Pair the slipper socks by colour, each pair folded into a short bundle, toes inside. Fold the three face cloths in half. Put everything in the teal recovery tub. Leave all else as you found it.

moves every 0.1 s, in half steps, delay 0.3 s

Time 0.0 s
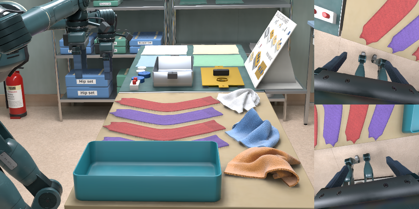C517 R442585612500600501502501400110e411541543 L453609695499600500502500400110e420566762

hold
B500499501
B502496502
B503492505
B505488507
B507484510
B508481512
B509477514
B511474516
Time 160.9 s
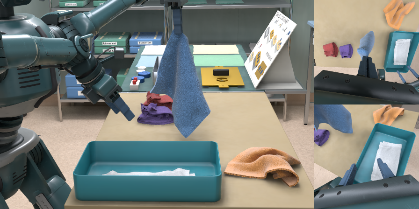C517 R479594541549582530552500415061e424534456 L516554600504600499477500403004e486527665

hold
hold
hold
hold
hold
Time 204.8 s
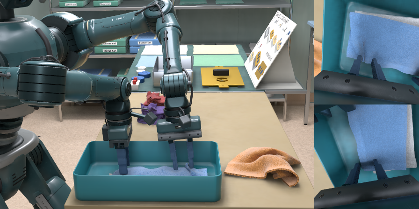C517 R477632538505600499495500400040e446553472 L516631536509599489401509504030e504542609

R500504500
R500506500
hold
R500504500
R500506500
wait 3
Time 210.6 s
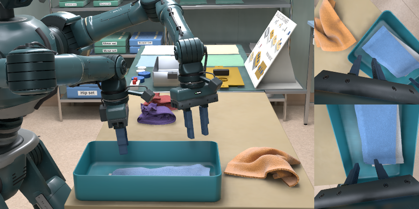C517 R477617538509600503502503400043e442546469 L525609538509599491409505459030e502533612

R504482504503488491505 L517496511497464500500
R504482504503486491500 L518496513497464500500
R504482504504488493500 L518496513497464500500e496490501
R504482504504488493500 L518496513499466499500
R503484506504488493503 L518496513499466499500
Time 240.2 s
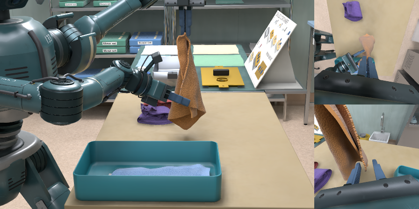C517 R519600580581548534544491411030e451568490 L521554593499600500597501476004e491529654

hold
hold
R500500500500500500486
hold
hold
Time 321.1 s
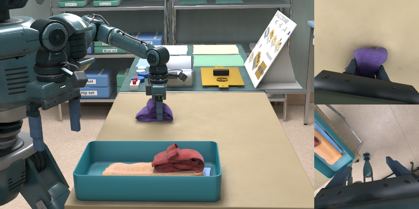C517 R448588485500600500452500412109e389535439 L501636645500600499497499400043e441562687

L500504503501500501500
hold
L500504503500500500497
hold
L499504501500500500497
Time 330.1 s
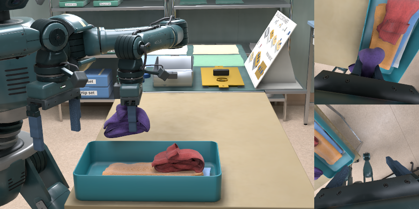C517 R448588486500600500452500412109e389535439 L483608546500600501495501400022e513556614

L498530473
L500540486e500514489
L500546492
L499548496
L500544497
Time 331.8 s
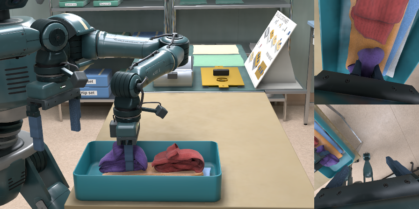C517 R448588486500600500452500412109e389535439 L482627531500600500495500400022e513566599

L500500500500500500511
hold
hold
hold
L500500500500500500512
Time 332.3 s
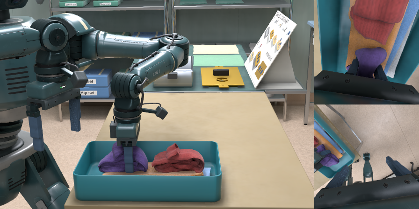C517 R448588486500600500452500412109e389535439 L482628531500600500494500400038e513566599

hold
hold
hold
L500500500500500500512
hold
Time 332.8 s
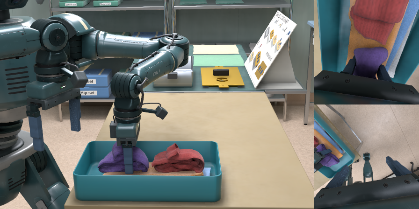C517 R448588486500600500453500412109e389535439 L482628531500600500494500400050e513566599

hold
hold
L501500499500500500512
hold
hold
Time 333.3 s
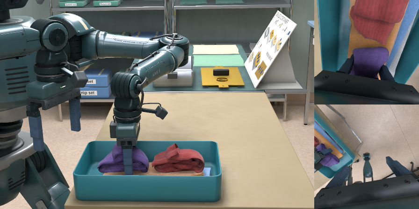C517 R448588486500600500453500412109e389535439 L482628531500600500494500400062e513566599

hold
L499502501500500500512
hold
L500500500
hold
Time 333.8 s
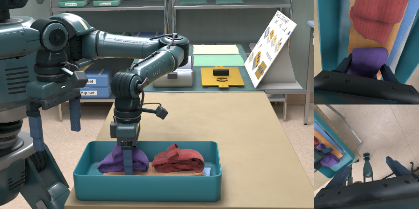C517 R448588486500600500452500412109e389535439 L482628531500600500494500400078e513566599

L500500500500500500512
L500500500
hold
hold
L500500500500500500512
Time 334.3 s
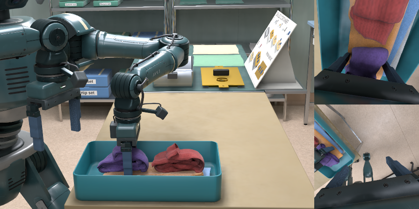C517 R448588486500600500452500412109e389535439 L482628531500600500494500400098e513566599

hold
hold
hold
hold
hold
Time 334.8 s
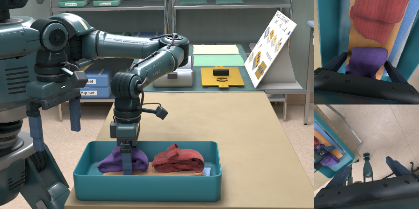C517 R448588486500600500452500412109e389535439 L482628531500600500494500400110e513566599

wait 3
L500484500
L500466500
L501448501
L500440503
L500438503e500462503
L501440504
L509442506
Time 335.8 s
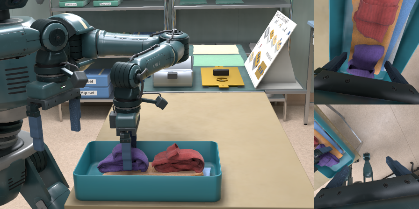C517 R448588486500600500452500412109e389535439 L482621531500600500494500400110e513563599

L517442506
L525442505
L531444508
L531454508
L525466505
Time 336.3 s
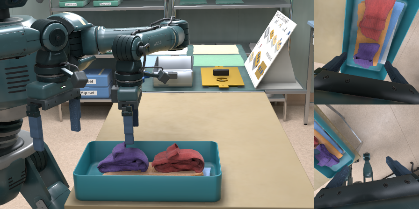C517 R448588486500600500453500412109e389534439 L484603532500600500494500400110e513554601

L514480503
hold
hold
hold
L497506500500500500497
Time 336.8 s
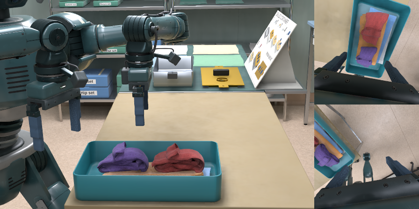C517 R448588486500600500452500412109e389534439 L490594534500600500494500400110e513550605

L493510499
L487516499500500500497
L484522499
L483524500500500500497
L483522500
L483522497500500500497
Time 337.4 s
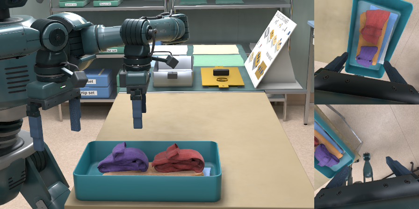C517 R448588486500600500452500412109e389534439 L488597534500600500494500400104e513551604

L482524499
L483524500500500500497
L484522499
L484522499500500500497
L483522500e499502493
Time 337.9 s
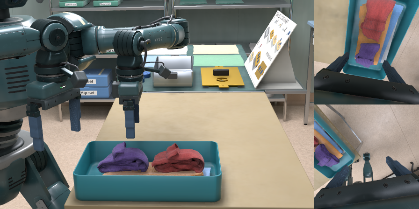C517 R448588486500600500452500412109e389534439 L484602533500600500494500400098e513554603

L483524500500500500497
L483522500
L486518497500500500497
L490512499
L497506500500498500497
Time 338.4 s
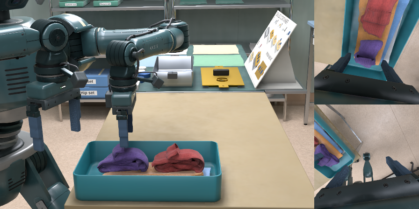C517 R448588486500600500452500412109e389535439 L479609533500600500495500400089e513555601

hold
L500500500500500500497
hold
L500500500500500500497
hold
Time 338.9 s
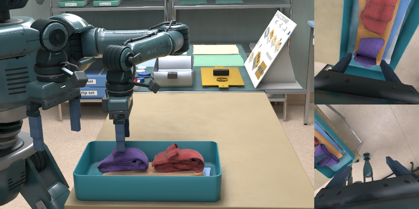C517 R448588486500600500453500412109e389535439 L478611533500600500495500400080e513557599

L500500500500500500497
L500504500
L500508500500500500497
L500512500
L500512500500500500497
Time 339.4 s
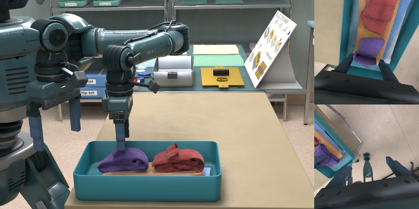C517 R448588486500600500453500412109e389535439 L478611533500600500495500400074e513557599

L500512500
L500512500500500500497
L500512500
L500512500500500500497
L500512500
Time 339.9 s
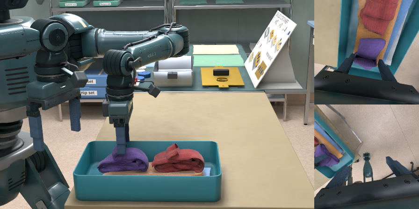C517 R448588486500600500452500412109e389535439 L478614533500600500495500400065e513558599

L500512500500500500497
L500510500
L500510500500500500497
L500512500
L500512500500500500497
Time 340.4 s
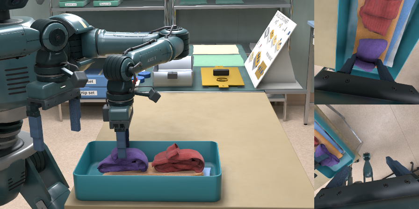C517 R448588486500600500452500412109e389535439 L478618533500600500495501400059e513560599

L500512500
L500512500500500500497
L500512500
L500512500500500500497
L500512500
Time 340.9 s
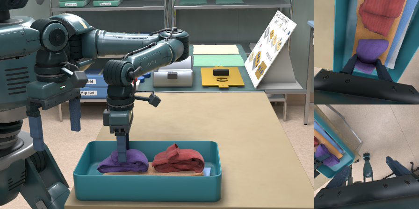C517 R448588486500600500452500412109e389535439 L478621533500600501495501400050e513562599

L500512500500500500497
L500512500
L500512500500500500497
L500512500
L500514500500500500497
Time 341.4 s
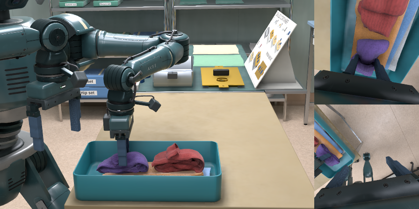C517 R448588486500600500452500412109e389535439 L478624533500600500495500400044e513564599

L500514500
L500496500500500500497
hold
L501498501500500500497
hold
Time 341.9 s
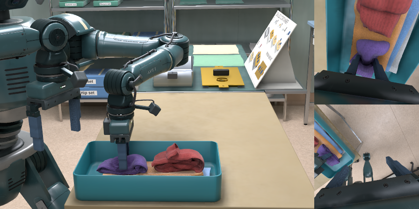C517 R448588486500600500452500412109e389535439 L478626533500600500495500400039e513565599

L500502500500500500497
hold
L500502500500500500497
hold
hold
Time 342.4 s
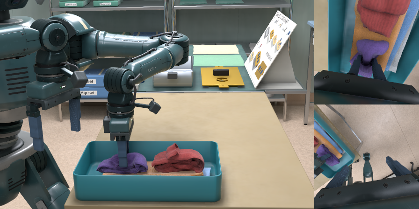C517 R448588486500600500452500412109e389535439 L478625533501600500495500400031e513565599

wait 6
L500502500500500500506
hold
L500502500500500500507
hold
L500502500500500500507
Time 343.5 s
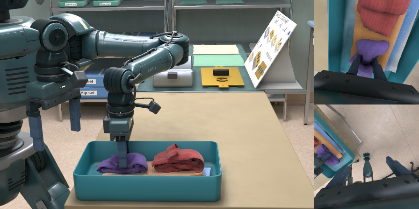C517 R448588486500600500453500412109e389535439 L478625533501600500495500400035e513565599

hold
L500502500500500500507
hold
L500502500500500500507
hold
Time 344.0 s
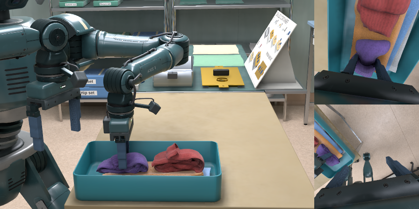C517 R448588486500600500452500412109e389535439 L477625533501600500495500400053e513565599

hold
hold
hold
hold
L500492500
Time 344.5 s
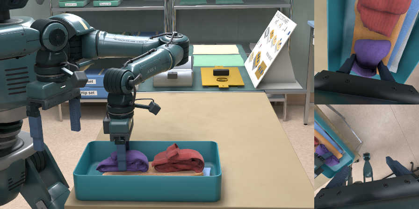C517 R448588486500600500452500412109e389535439 L477625533501600500495500400062e513565599

L501480501
L501466501
L503456500
L504454499
L506458500
L517460500
L530464498501500501497
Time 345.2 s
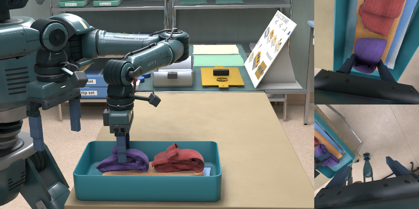C517 R448588486500600500453500412109e389535439 L478619533501600500495500400062e513562600

L540476497
L542488497500500500497
L544496495
L544498495500500500497
L544502498
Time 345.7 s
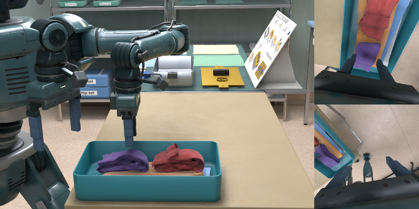C517 R448588486500600500453500412109e389535439 L484609533500600500495500400059e513557602

L545504497500500500497
L545504497
L548504497500500500497e500496506
L549508498
L548508497500500500497
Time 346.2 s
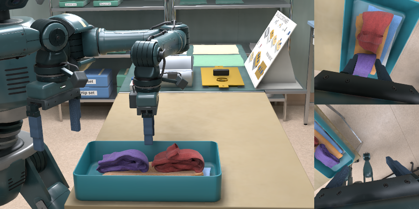C517 R448588486500600500453500412109e389535439 L496609532500600500495500400050e513558605

L538510498
L528506497500500500497
hold
L504500499499500499497
hold
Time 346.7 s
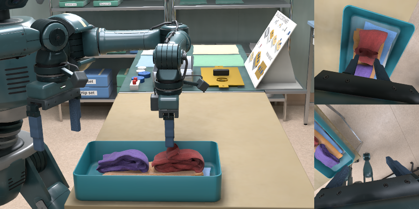C517 R448588486500600500453500412109e389535439 L508611531499600500495500400044e514558606

L500500500501500499497
hold
L500500500500500500497
hold
L500504500500500500497
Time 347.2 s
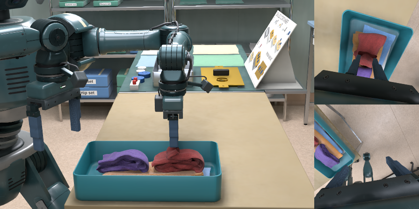C517 R448588486500600500452500412109e389535439 L510611531500600500495500400035e514558606

L503510500
L504512499
L504512499
L504512499
L503512500500500500497
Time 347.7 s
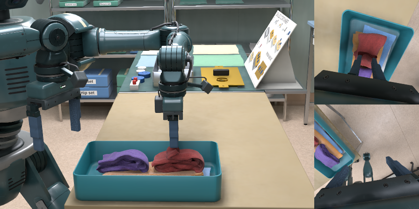C517 R448588486500600500452500412109e389535439 L510612531500600500495500400029e514559606

L503510500
L503510500
L503510500
L501512499
L500512500
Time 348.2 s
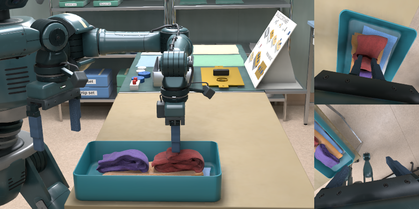C517 R448588486500600500452500412109e389535439 L511615531500600501495501400026e514560606

L500512500
L500512500
L500512500
L500512500
L500512500
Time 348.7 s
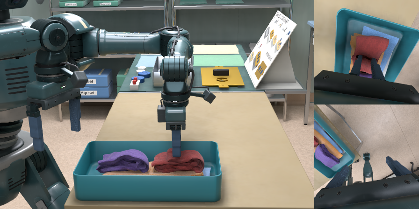C517 R448588486500600500453500412109e389535439 L511618531500600500495500400026e514562606

L500512500
L500512500
L500512500
L500512500
L500512500
